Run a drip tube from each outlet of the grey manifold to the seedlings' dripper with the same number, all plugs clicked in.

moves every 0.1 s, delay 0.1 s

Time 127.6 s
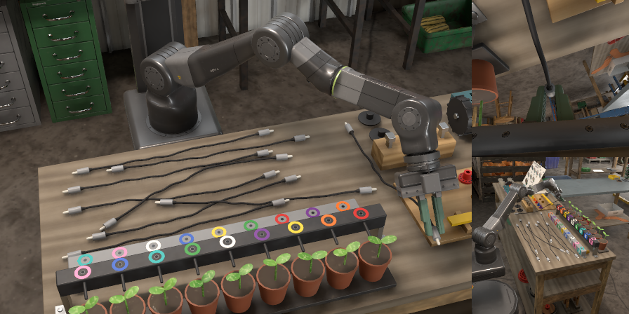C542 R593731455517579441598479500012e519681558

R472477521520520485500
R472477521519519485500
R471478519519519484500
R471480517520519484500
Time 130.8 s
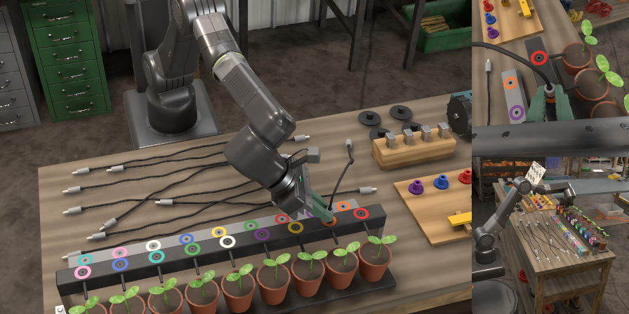C542 R543729461568573500500500400012e478661548

R500519500
R500517501
R500508501501500503500
R500499501501500502500
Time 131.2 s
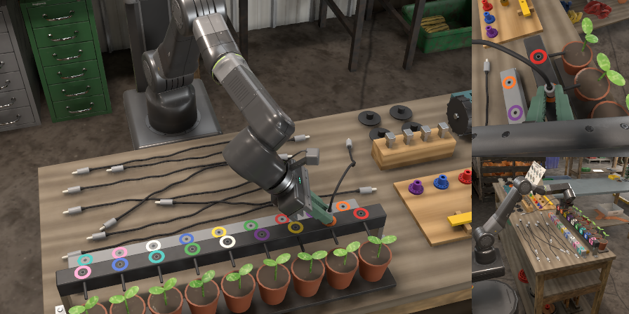C542 R543729461568573500500500400012e478661548

R500497501
hold
hold
hold
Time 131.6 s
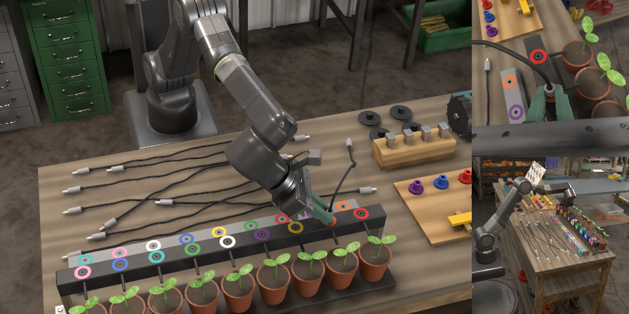C542 R544729461567574500500501400012e479661549

R499497501500500499500
R499497501500500499518
hold
hold
hold
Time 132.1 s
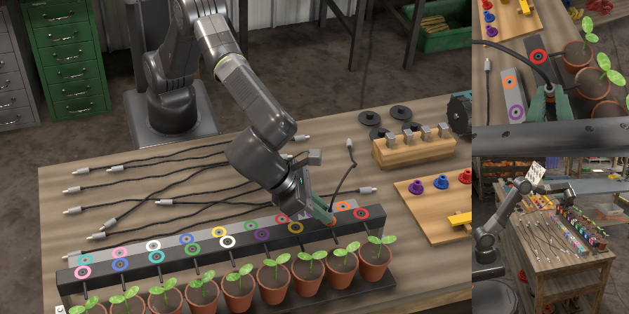C542 R544729461567574500500501400012e479661549

hold
hold
R498500500
R491493500501501501500
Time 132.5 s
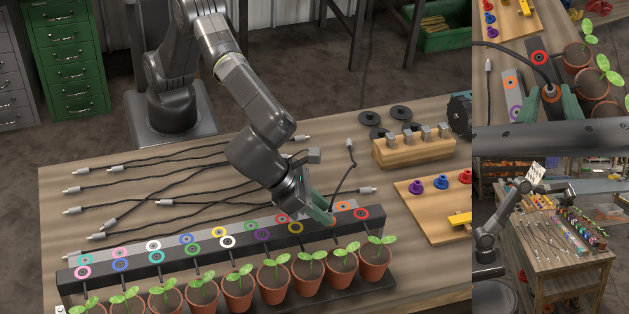C542 R544729461567574500500501400030e478661549

R482486502503504503500
R472482506507509506500
R468484513512514510500
R477492528515517513500
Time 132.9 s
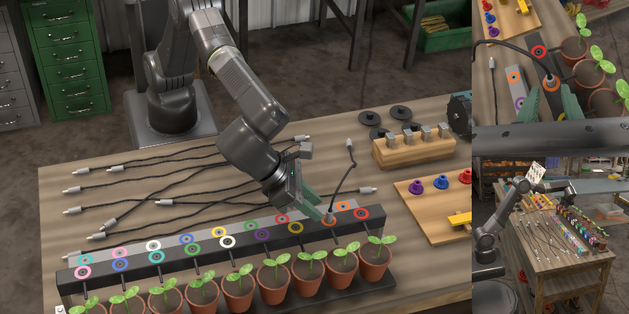C542 R535723463562578500490508401030e475657553

R490501544517519515500
R499505555518520516500
R503506560518521516500
R507508561518521516500
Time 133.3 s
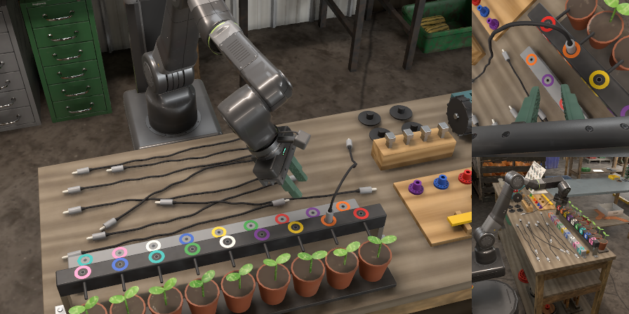C542 R530723482544589506459526413030e475649567

R509509560518520515500
R514510558518520515500
R519510555518520516500
R525511552518521516500
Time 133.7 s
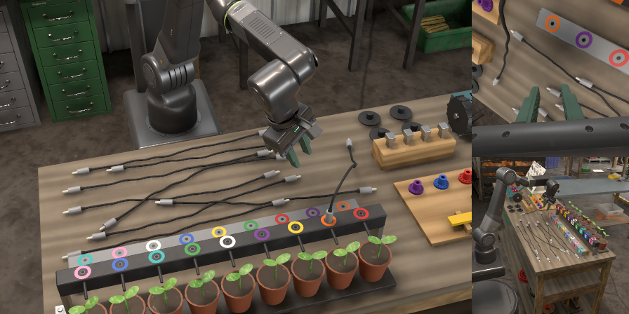C542 R535728507526595519428532438030e479646576

R529513550518521515500
R533514547518520515500
R537514544518520515500
R541515542518521515500
